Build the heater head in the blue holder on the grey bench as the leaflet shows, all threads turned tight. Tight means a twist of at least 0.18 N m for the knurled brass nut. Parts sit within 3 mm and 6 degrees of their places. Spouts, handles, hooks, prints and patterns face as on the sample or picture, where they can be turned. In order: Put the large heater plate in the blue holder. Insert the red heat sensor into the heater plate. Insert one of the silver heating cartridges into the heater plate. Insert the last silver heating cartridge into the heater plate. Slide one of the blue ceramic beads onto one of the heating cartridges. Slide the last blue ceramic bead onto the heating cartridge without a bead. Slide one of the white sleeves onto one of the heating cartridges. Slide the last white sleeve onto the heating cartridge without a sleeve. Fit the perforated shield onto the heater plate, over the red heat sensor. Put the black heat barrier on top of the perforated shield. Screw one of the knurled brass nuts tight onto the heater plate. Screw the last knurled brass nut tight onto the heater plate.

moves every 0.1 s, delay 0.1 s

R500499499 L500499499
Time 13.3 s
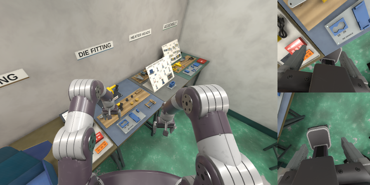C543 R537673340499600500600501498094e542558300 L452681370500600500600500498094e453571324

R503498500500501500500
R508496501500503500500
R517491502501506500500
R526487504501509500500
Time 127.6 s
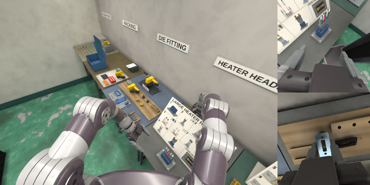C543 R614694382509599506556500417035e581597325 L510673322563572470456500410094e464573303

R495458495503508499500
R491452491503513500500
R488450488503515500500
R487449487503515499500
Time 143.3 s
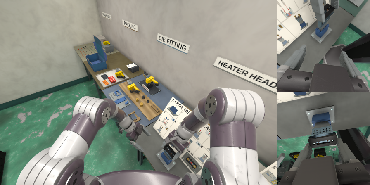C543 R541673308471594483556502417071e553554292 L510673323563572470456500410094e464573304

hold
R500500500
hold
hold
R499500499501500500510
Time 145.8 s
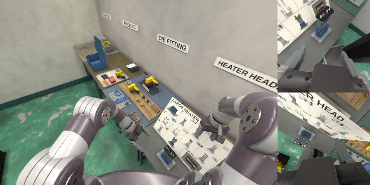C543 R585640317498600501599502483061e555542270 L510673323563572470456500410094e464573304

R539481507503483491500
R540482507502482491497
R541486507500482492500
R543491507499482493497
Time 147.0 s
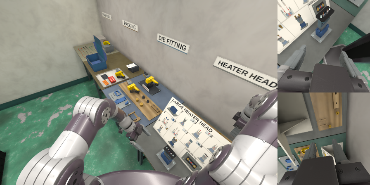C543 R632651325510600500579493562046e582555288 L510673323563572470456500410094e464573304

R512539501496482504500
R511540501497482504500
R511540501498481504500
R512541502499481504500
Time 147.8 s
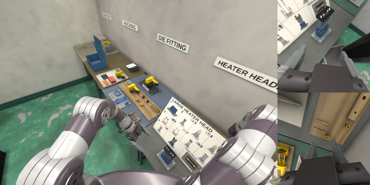C543 R643687327500600498534502594042e601582298 L510673323563572470456500410094e463573304

R507525502502488500500
R504515501502493500500
R501506499501497499500
R500501499
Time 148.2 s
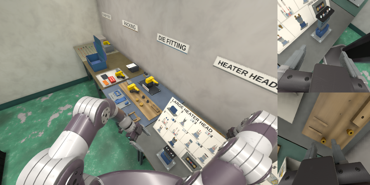C543 R646695328500600500522500598042e604588299 L510673323563572470456500410094e463573304

hold
hold
R500504499500499500497
R501508498500499500492
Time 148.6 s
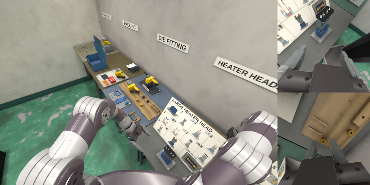C543 R646696328500600500522500598039e605589299 L510673323563572470456500410094e463573304

R501511497
R500512498501500500497
R499511499
R499508499
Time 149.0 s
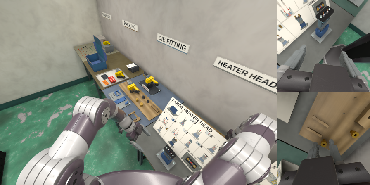C543 R646701327500600501521500598031e606593299 L510673323563572470456500410094e463573304

R499504499
hold
hold
R499498499500500500469
hold
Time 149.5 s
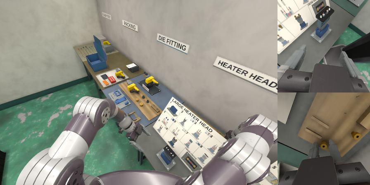C543 R646702327500600501521499598031e606594299 L510673323563572470456500410094e463573304

hold
hold
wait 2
R499493499
R499485499
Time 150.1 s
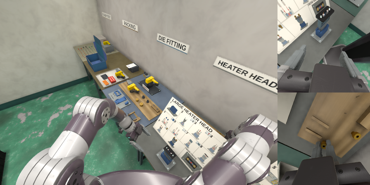C543 R646702327500600501521499598016e606594299 L510673323563572470456500410094e463573304

R498476499500499500500
R497469499500496500500
R493461498500492500500
R488453497500489500500
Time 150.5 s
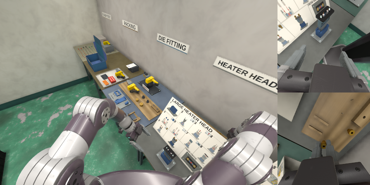C543 R646691327500600501517499599016e603583297 L510673323562572470456500410094e463573304

R484451496500488500500
R483451495500487500500
R482450495500486500500
R482450495501486499500
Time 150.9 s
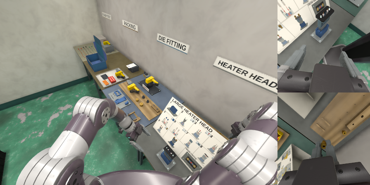C543 R640672326501600502501498600016e596570294 L510673323562572470456500410094e463573304

R482449496502486497500
R480451495502486496500
R477453495502487496500
R473456494502487497500
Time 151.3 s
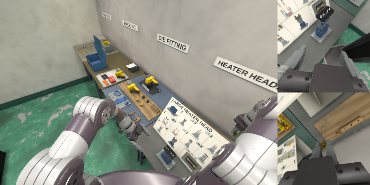C543 R631648324507600506477496597016e579552284 L510673323562572470456500410094e464573304

R466462492502486498500
R460469490501486499500
R454480489499486500500
R450492488498487501500
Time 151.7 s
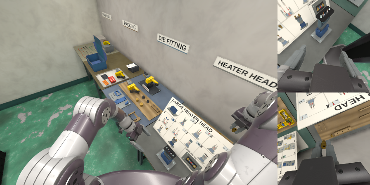C543 R616633321509599510457495590016e563543274 L510673323562572470456500410094e464573304

R449503487497486503500
R450512487496486504500
R451518488496487504500
R452521488496486505500
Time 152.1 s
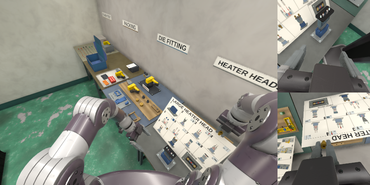C543 R594636316505600506439498579016e553541267 L510673323562572470456500410094e464573304

R453522488496486504500
R454523488497487503500
R454524489499487502500
R454524489500486502500
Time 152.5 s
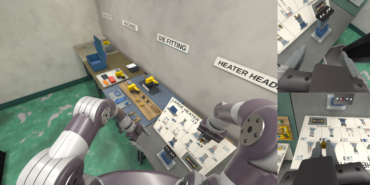C543 R574647311500600501424499565016e550542265 L510673323562572470456500410094e464573304

R455525489500486502500
R456526490501486502500
R461527491501487502500
R468526492500489501500
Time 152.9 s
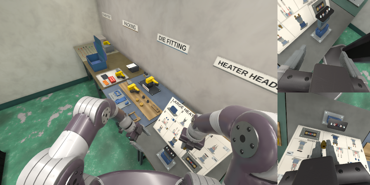C543 R554658307499600501412499548016e548544268 L510673323563572470456500410094e464573304

R479522495500492501500
R489515498501496501500
R496507499501498501500
hold
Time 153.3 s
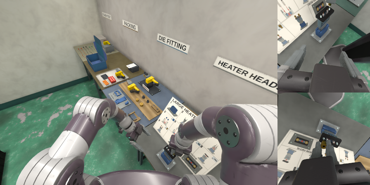C543 R547667305498600501408498539016e547547274 L510673323563572470456500410094e464573304

hold
R500502498
R500505498
R500505498
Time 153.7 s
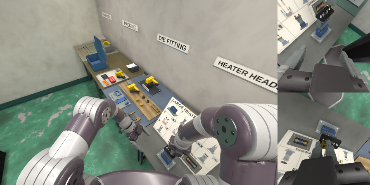C543 R547668305498600501408498539016e547547275 L510673323563572470456500410094e464573304

R500504499
R499502499
R499502499
hold
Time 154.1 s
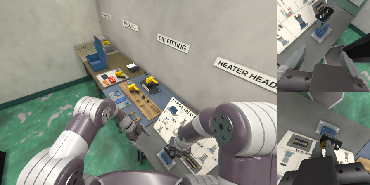C543 R547669305498600502408498539016e547548276 L510673323563572470456501410094e464573304

R500502500500500500500
hold
R500502500500504500500
R499502500500523500500
R499502500500543501500
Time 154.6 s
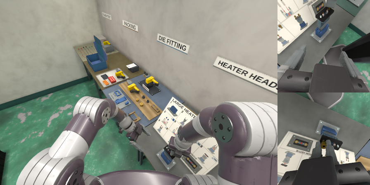C543 R547669305498600502415498553016e547548276 L510673323563572470456501410094e464573304

R500502500499551501500
R500502500499554501500
R499502499499554501500
R499502499499554501500
